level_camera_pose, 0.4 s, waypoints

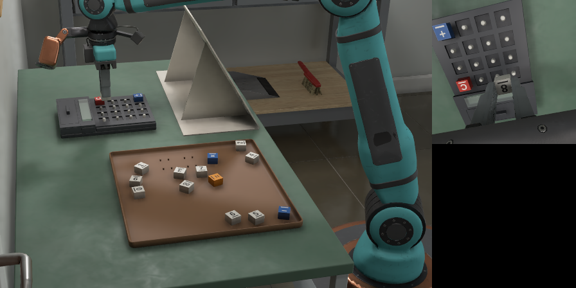R -254 694 1600, 0 100 -1, 26 -1 -96, 22. Base. Camera 791, 1 46 89, 100 -2 0
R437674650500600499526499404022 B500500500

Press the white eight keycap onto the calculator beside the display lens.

R433681654500600500525500403000
